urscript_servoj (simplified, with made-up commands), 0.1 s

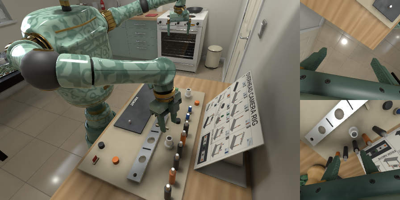R joints 107 28 -114 79 -108 85 -133, 575 -195 199, 14 -6 -99, 39 92 0, 50. L joints 113 71 -94 95 143 -133 3, 435 452 323, -1 7 -100, -94 -35 -1, 110. Torso joints 393. Base. Camera 677 -558 632, -33 69 -64, 92 38 -5
right: servoj([1.8711, 0.4938, -1.9982, 1.3805, -1.8905, 1.4792, -2.3132])
right: rq_move(138)
left: servoj([1.9785, 1.2443, -1.6438, 1.6627, 2.4990, -2.3239, 0.0608])
left: rq_move(0)
set_torso([0.393])
set_base([0.000, 0.000, 0.0000])

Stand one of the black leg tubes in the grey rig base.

right: servoj([1.7954, 0.4759, -2.0086, 1.2266, -1.9026, 1.4187, -2.3345])
left: servoj([1.9783, 1.2437, -1.6441, 1.6618, 2.4992, -2.3241, 0.0608])
set_base([0.000, 0.000, -0.0001])
